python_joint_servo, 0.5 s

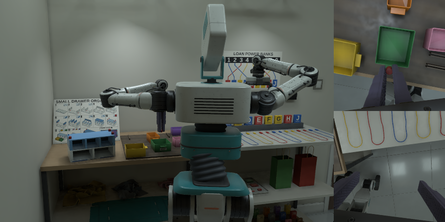R joints 129 57 -106 101 -66 103 -136, 420 -300 1138, 0 0 -100, 0 -100 0, 128. L joints 82 66 -69 134 -84 102 104, 323 253 999, 0 0 -100, 59 -81 0, 14. Torso joints 384. Base. Camera -1283 133 1416, 98 5 -19, 6 -100 1
right.servo_j([2.252, 0.990, -1.847, 1.762, -1.151, 1.795, -2.372])
right.gripper.move(0.128)
left.servo_j([1.423, 1.152, -1.208, 2.334, -1.458, 1.774, 1.816])
left.gripper.move(0.014)
torso.move(0.384)
base.move(0.000, 0.000, 0.000)

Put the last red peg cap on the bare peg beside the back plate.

right.servo_j([2.253, 0.989, -1.847, 1.763, -1.152, 1.796, -2.372])
left.servo_j([1.382, 1.572, -1.140, 2.256, -1.413, 1.762, 1.636])
left.gripper.move(0.000)
